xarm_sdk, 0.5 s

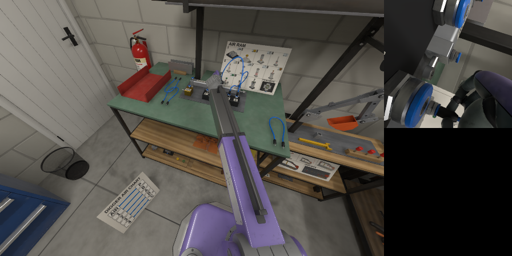R 919 286 896, 70 -60 -40, 65 76 0, 0, tips 17 36 104, 19 58 104, 7 33 70, -8 28 64, -17 31 57. Base. Head 20 50. Camera 29 198 1394, 60 22 -77, 34 -94 0
arm.set_servo_cartesian([919.2, 286.5, 896.1, 179.9, 66.3, 139.3])
arm.set_gripper_position(0)
arm.move_thumb(16.7, 36.1, 104.4)
arm.move_index(19.2, 57.7, 103.5)
arm.move_middle(6.9, 32.6, 69.7)
arm.move_ring(-7.6, 28.4, 64.1)
arm.move_little(-16.7, 31.2, 56.5)
base.move(0.0, 0.0, 0.0)
head.move(20.1, 50.0)

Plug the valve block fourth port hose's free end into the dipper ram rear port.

arm.set_servo_cartesian([919.7, 285.9, 898.0, 179.2, 66.6, 138.6])
arm.move_thumb(16.7, 35.5, 104.6)
arm.move_index(18.7, 57.8, 103.6)
arm.move_middle(6.8, 32.3, 70.3)
arm.move_ring(-7.6, 28.9, 63.6)
arm.move_little(-17.7, 31.2, 56.5)
base.move(0.0, 0.2, 0.0)
